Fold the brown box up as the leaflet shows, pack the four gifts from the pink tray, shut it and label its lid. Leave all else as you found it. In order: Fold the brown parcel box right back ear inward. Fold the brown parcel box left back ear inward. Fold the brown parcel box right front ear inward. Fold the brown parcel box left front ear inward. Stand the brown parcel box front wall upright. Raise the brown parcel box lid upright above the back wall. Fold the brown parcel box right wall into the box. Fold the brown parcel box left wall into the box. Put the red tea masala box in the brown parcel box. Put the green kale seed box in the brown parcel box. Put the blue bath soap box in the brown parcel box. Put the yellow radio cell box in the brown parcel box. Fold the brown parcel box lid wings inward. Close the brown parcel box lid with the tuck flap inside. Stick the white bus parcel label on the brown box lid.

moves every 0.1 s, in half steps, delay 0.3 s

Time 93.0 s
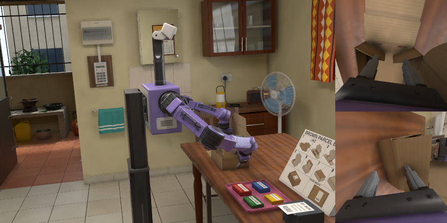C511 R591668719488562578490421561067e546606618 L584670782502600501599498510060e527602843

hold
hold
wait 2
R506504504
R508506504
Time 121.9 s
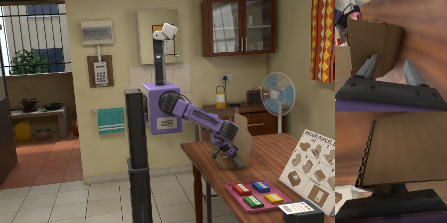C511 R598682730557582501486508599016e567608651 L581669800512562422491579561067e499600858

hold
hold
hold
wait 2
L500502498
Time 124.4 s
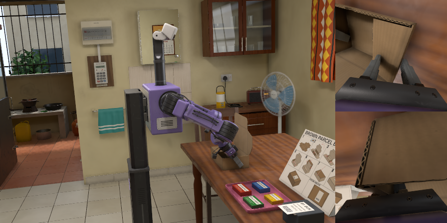C511 R598682730557582501486508599016e567608651 L585671785525592470485534593052e511597855

L516542508540496471500e519544470
L514550504534500477500
L508546504522500486500
L504534506510500494497
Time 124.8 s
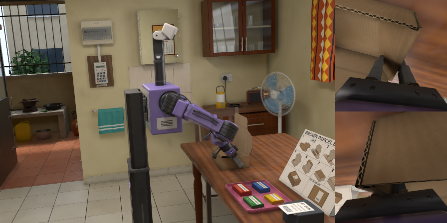C511 R598682730557582501486508599016e567608651 L588675787544590500484508598038e516600851

L500520510
L500512516500498502490
L500502520500498502486
L498500520504498502490
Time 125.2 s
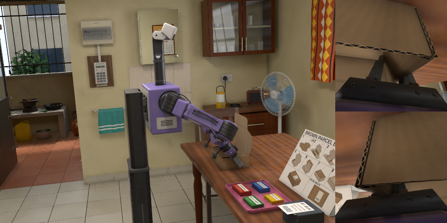C511 R598682730557582501486508599016e567608651 L589680788554583513484495599037e518605847

L500500516506498502490
L502500512506498502490
L502504508506498502491
hold
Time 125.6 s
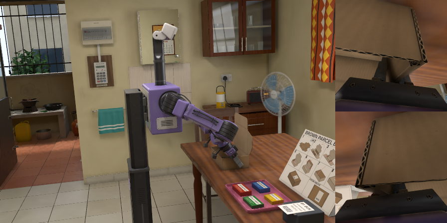C511 R598682730557582502486508599016e567608651 L589681789554584510484498599022e516604849

hold
hold
hold
L504508504508498500509
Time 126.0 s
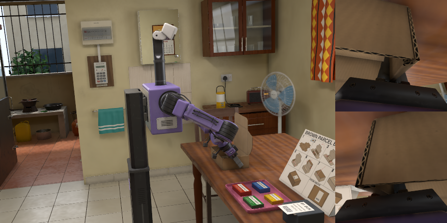C511 R598682730557582502486508599016e567608650 L588680790554583511484497599013e516604849

L506510504510498496500
L508518504510500494509
L508526504508500492509
L506534504508498494509
L504536504506498498509
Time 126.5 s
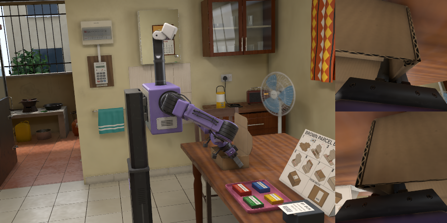C511 R598682730557582501486508599016e567608651 L588681791554583513484495599015e516604849

L502536504
hold
hold
hold
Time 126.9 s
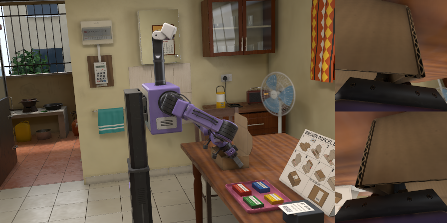C511 R598682730557582501486508599016e567608651 L589682791556581516484492598017e517605848

R502504498500500494513e494510496 L506516504504498492513
R500486498e496504492 L504498502
R490456498e498496486 L496468500
R478428500 L484436494502500492500
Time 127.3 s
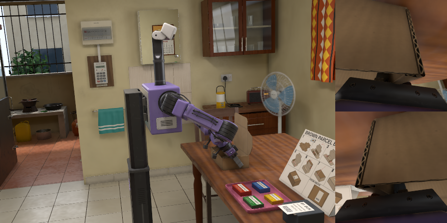C511 R598682730557582501486508599016e567608651 L589682791555582515484492598016e517605848

R468406501 L472410490
R464402499 L464402489e478474522
R466404501 L466404491
R472412494e506478488 L470408495498500502500
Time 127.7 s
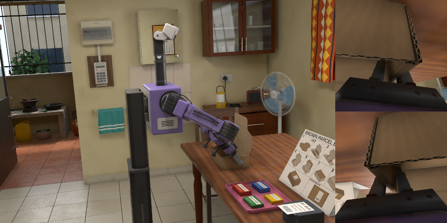C511 R597676730558581501486508599029e567608649 L588678791556581517484491598029e516604849

R491446460e491478456 L478422508484502510500
R511486418498496502500e471474418 L484436524466508519500
R522516390490476508500e450462381 L487444536454510523500
R518524384482450514540 L489444540448512525500
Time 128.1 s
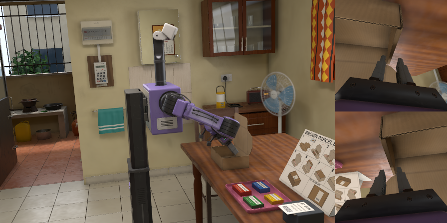C511 R591659730559580502486508599029e568602646 L582661789557580516484492598029e513599853

R506522386476430520540 L489442540448512525500
R496522388472420524534 L493440542446512525500
R486520388470416527500 L491438542446512525500
R480520386470414527500 L491438544446512527470
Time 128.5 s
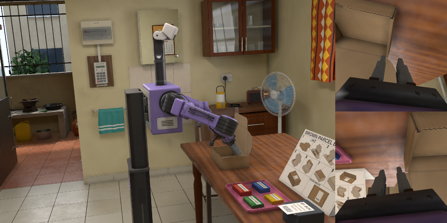C511 R593658714556583505474512596038e561597629 L579650794547588495489512599029e500588861

R474520384472414526500 L491436544446512527500
R474520382472414526500 L491436544446512525500
R474518382470414527500 L491434544446512525500
R474518382470414527500 L491438542448512523500
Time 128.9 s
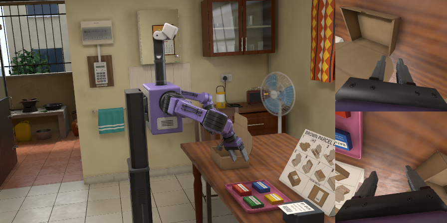C511 R591662694538592513430519569072e546586611 L577640802532588465491540591018e488581863

R474516380468414527500 L494454528464510517500
R474518378470418527500
R476516376476434520500 L500494500
R478516380484456514500
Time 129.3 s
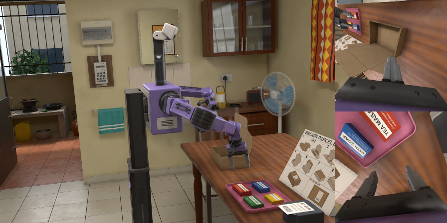C511 R587665674516598511404513523072e533581603 L575629810516576437489565575000e485579864

R485512414
R491506456496492504500
hold
hold
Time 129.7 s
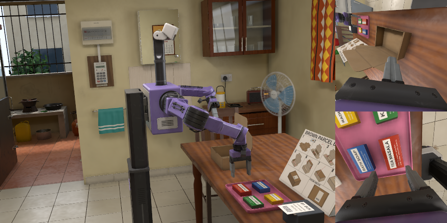C511 R583668653501600501402501481072e525579600 L575626811511571431489570570000e486579863

hold
hold
hold
R498498500 L498500500
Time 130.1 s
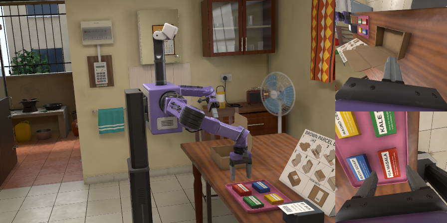C511 R582668647499600500403499477072e522579599 L575626811512571431489570570000e486579863

R498498500 L496498500
hold
hold
hold
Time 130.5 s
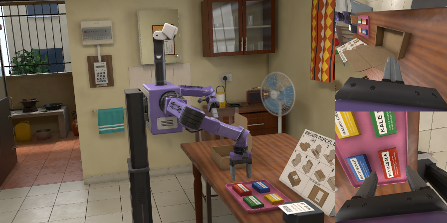C511 R582668647499600500403499477072e523579599 L575626811512571431489570570000e486579863

hold
R502528498
R504554496
R504578494
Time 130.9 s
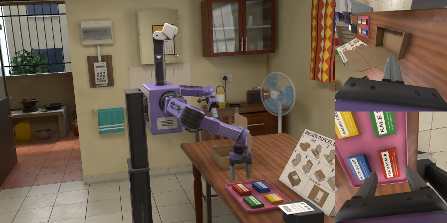C511 R581668647499600499403499477072e522579599 L575626811512571431489570570000e486579864

R502578496500500498500
R500560496
R500540500
R500518500
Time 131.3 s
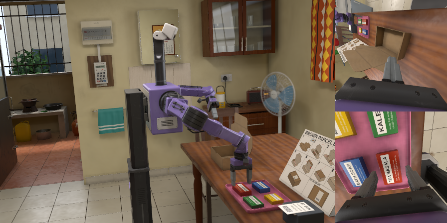C511 R582677647499600499403499478072e526580600 L575626811512571431489570570000e486579864

R500510500500500500497
R500504500500500500496
R500502500500500500497
hold
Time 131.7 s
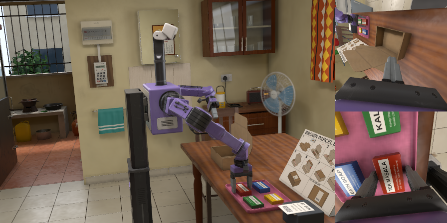C511 R582684647500600499403500477070e530582602 L575626811512571431489570570000e486579864

R500498500500500500497 L500500500
hold
R500500500500500500497
hold
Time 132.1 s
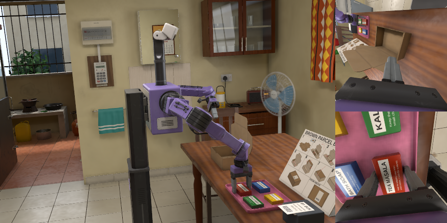C511 R582685647500600499403500477063e530582602 L575626811512571431489570570000e486579864

R500500500500500500497
hold
R500500500500500500497
hold
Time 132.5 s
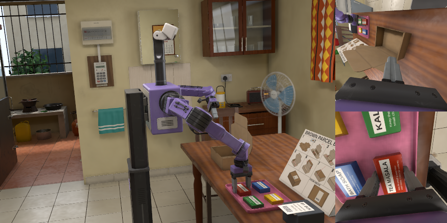C511 R582685646500600499403500477058e530582602 L575626811512571431489570570000e486579864

R500498500
R500484500
R500466500
R500432506
R502406518
R507406552
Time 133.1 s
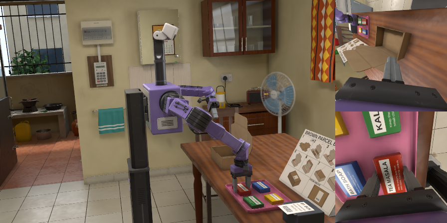C511 R582683646500600499403500477057e530582602 L575626811512571431489570570000e486579864

R509428586500502500500
R514458614500512500500e568512527
R518476626500524500500e589518538
R516486628500540502500e597520548
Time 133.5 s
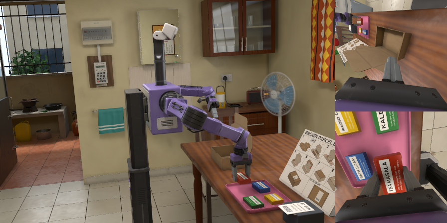C511 R583669651500600500403500478057e525580600 L574626811512571431489570570000e486579864

R516486630502552500500e597520558
R514486628502558500500e597514568
R516486630502560500500e595512578
R514488630500560500500e594506586
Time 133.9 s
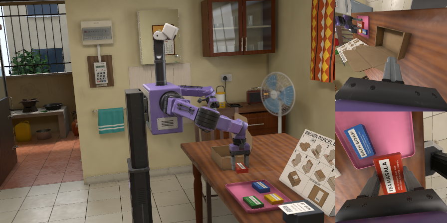C511 R585664673499600499400499493057e539582606 L575626811512571431488570570000e486579864

R514488630500562498500e586502591
R510490628500562498500e578502597
R506490628502562498500e570502605
R502494628502560500500e562502609
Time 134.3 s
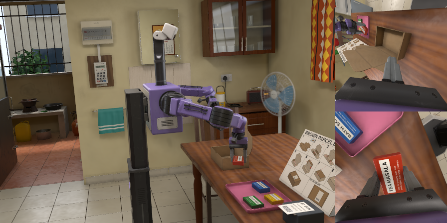C511 R588662695499600499404500529057e556584619 L575626811512571431489570570000e486579864

R496498630502560500500e554498613
R494500630500560500500e544502615
R492500630500560498500e536498621
R492500628500560498500e526500622
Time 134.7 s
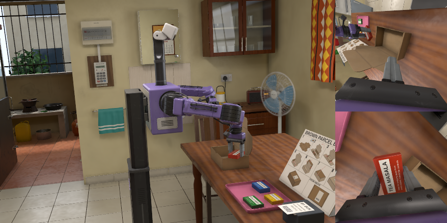C511 R589661718500600499421500561057e569584637 L575626811512571431489570570000e486579864

R492502628502560498500e516502620
R492500628502562500500e506504620
R492500630502560500500e496504624
R492502628502548500500e488500626
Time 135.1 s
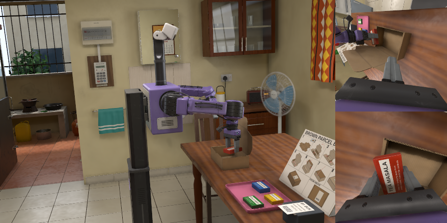C511 R588661740500600499448501585057e576584658 L575626811512571431489570570000e486579864

R492502622502534498500e478508618
R495502584502520498500e481508582
R499498544e489504540
R502500508
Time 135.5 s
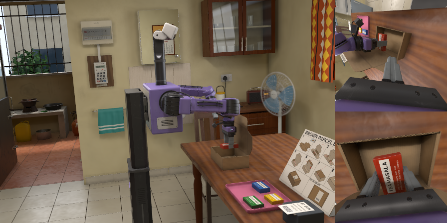C511 R586661760499600499476501597057e576585680 L575626811512571431489570570000e486579864

hold
hold
hold
hold
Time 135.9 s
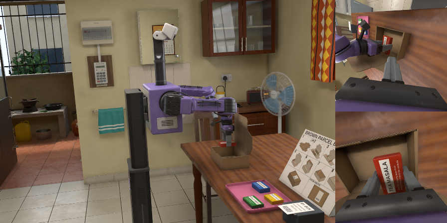C511 R586662771500600500485500599057e574585691 L575626811512571431489570570000e486579864

R500538500
R500576498e488546510
R500610498
R500610500
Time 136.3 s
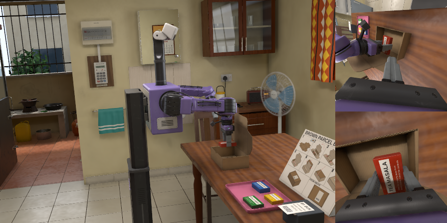C511 R586662771500600500485500599057e574585691 L575626811512571431489570570000e486579864

R500586500
R498556500
R500528500
R500516498
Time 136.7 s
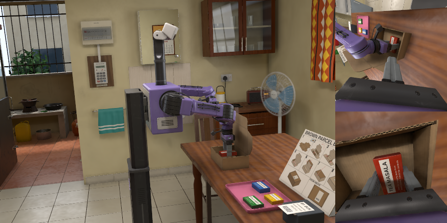C511 R586679771500600500485500599057e571594694 L575626811512571431489570570000e486579864

hold
R498504500500500500512
hold
hold
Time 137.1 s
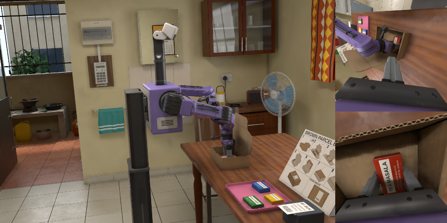C511 R586685771500600500485500599057e569597695 L575626811512571431489570570000e486579864

hold
R500496498
R500476500e506494492
R500448500e514478486
R500412500e520460478
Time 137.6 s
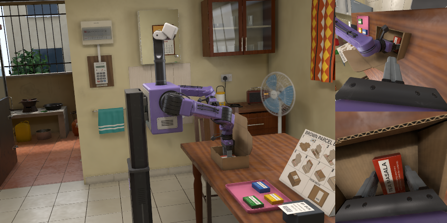C511 R586685771500600500485500599069e569598696 L575626811512571431489570570000e486579864

R502390492
R503390468
R505408436500498500500e531438427
R506442402500488502500e526462396
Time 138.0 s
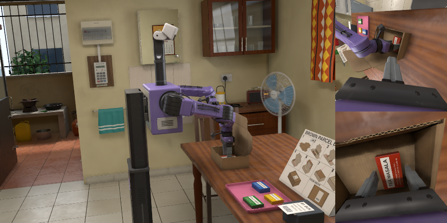C511 R586678771500600500485500599069e571594693 L575626811511571431488570570000e486579864

R508472380498476502500e518480380
R510492368498462502500e508492374
R510502366498456500503e498498372
R508502366498452500500e488500372
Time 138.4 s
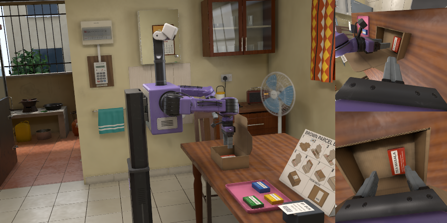C511 R586661763501600500483500599069e576584682 L575626812512571431489570570000e486579864

R508504366498452500500e478502374
R508504366498450502500e468504377
R508506366498450502500e458504377
R506506366498450502500e450502383
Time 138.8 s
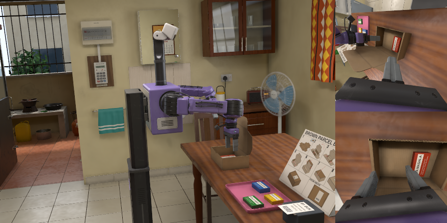C511 R588660740501600500460500592072e576583660 L575626811512571431489570570000e486579864

R504508366498452500500e442500389
R502510366498452502500e434498393
R500512366500452500500e424498397
R498512366500452502500e418500405
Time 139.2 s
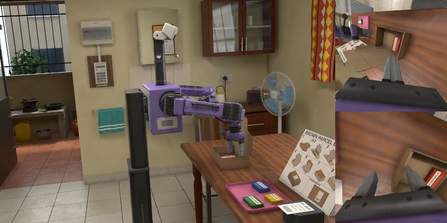C511 R589660717500600500435500576072e570584638 L575626811512571431489570570000e486579864

R498514366498452500500
R496514366498452500500
R496514368498452500500
R496512368498452500500
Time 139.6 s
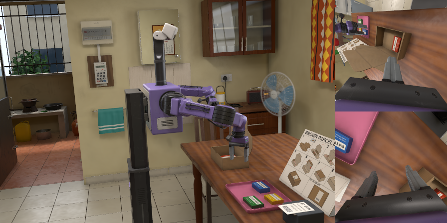C511 R589662694500600501416500554072e557583620 L575626811512571431489570570000e486579864

R496512370500452500500
R498512368500452500500
R498514368500450500500
R498512368498450500500
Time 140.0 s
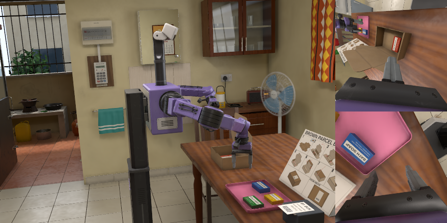C511 R589664671500600500404500528072e542582607 L575626811512571431489570570000e486579864

R496512370498452500500
R496512370498460500500
R498512370500470500500
R498512368500482500500
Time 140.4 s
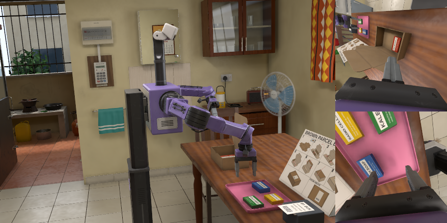C511 R588666651500600501400500502072e527580600 L575626811512571431489570570000e486579864

R498512376e468492493
R496510412e482490494
hold
R500500490
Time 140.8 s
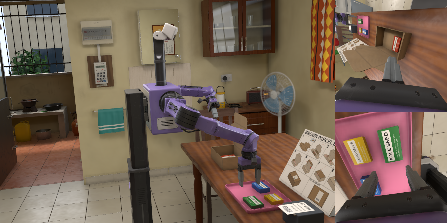C511 R588669625500600501402500478072e517578598 L575626811512571431489570570000e486579864

hold
hold
hold
hold
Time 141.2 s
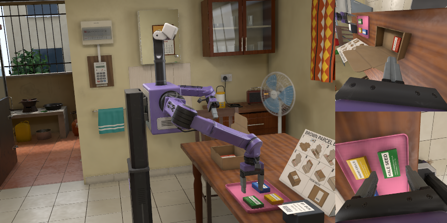C511 R587670614500600500403500477072e514577598 L575626811512571431489570570000e486579864

R502524498
R504548496
R504570494
R504570494
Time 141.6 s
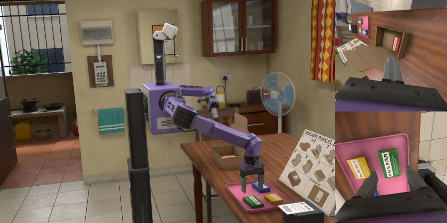C511 R588670614500600500403500477072e514577598 L575626811512571431489570570000e486579864

R502556496
R500536498
R498518500
R500508502500500500497
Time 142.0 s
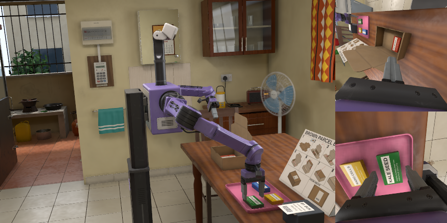C511 R588680613500600500403500477072e519579599 L575626811512571431489570570000e486579864

R500504502500500500496
R500502500500500500497
hold
R500498500500500500497
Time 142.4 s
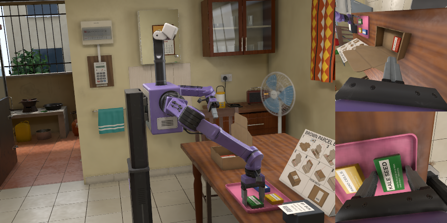C511 R588684613500600500403500477069e522580599 L575626811512571431489570570000e486579864

hold
R500498500500500500497
R500500500
R500500500500500500497
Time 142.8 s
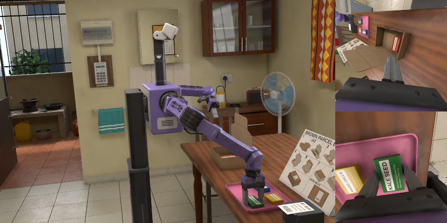C511 R588685613500600500403500477063e522580599 L575626811512571431489570570000e486579864

hold
R500500500500500500497
hold
R500498500
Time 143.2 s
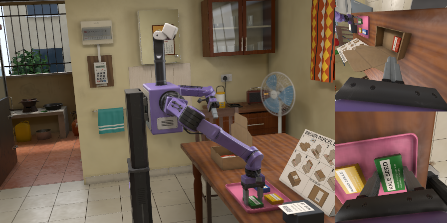C511 R588685613500600500403500477057e522580599 L575626811512571431489570570000e486579864

R500486500
R500466502
R500432506
R500406518
R501410550
R501432586
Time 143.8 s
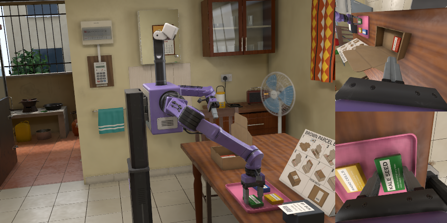C511 R588683613500600500403500477057e521579599 L575626811512571431489570570000e486579864

R502462614500506500500
R502480626500516500500
R502490628500532500500
R502492628500544502500
